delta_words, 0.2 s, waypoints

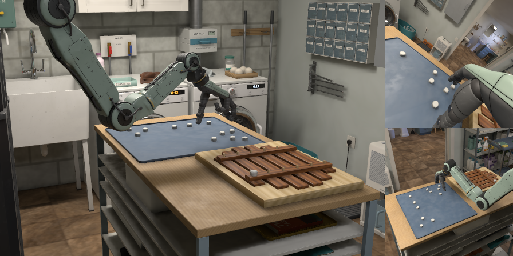R 87 471 1846, 0 100 1, 90 0 43, 115, tips 20 -12 148, 31 125 149, 8 125 150, -13 49 79. Base. Camera 568, 0 27 96, 100 0 0

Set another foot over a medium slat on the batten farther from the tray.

R left 1 down 30 away 1 tipaway 0 close 27t500517501i500487501m500484500r500500499 B500500500
